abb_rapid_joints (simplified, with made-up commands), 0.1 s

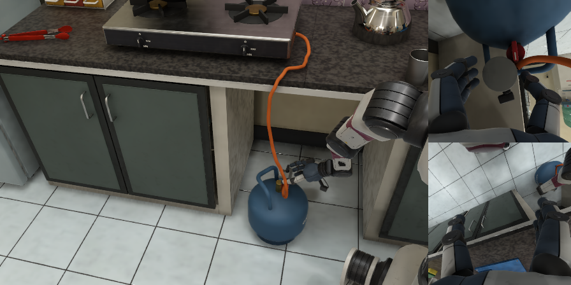R joints 170 6 82 108 -49 -76 4, 455 69 933, 0 0 -100, 0 100 0, 126, tips 0 -75 145, 23 74 147, 0 74 147, -23 74 147. L joints 72 26 74 25 -141 -61 45, 515 592 317, -10 81 -58, -99 -1 17, 78, tips 0 48 145, 23 -47 147, 0 -47 146, -23 -46 147. Torso joints 20. Camera -555 130 1527, 59 46 -66, 58 -81 -6
T_ROB_R: MoveAbsJ [169.9,5.6,82.0,108.2,-48.9,-75.6,4.3], v10, fine, tool0;
T_ROB_R: g_MoveTo 126.1;
T_ROB_R: Set_thumb [0.0,-75.3,145.1];
T_ROB_R: Set_index [23.0,73.6,146.7];
T_ROB_R: Set_middle [0.0,73.6,146.7];
T_ROB_R: Set_ring [-23.0,73.6,146.7];
T_ROB_L: MoveAbsJ [71.9,26.0,74.4,25.2,-141.1,-61.4,45.0], v10, fine, tool0;
T_ROB_L: g_MoveTo 78.0;
T_ROB_L: Set_thumb [0.0,48.2,145.0];
T_ROB_L: Set_index [23.0,-47.3,147.0];
T_ROB_L: Set_middle [0.0,-47.5,146.4];
T_ROB_L: Set_ring [-23.0,-46.5,146.8];
Set_torso [19.6];

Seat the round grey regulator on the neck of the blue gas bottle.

T_ROB_L: MoveAbsJ [71.4,24.8,74.6,22.0,-140.7,-59.8,43.9], v150, fine, tool0;
T_ROB_L: g_MoveTo 78.2;
T_ROB_L: Set_thumb [0.0,48.8,144.4];
T_ROB_L: Set_index [23.0,-46.9,147.4];
T_ROB_L: Set_middle [0.0,-47.7,146.5];
T_ROB_L: Set_ring [-23.0,-46.4,146.1];
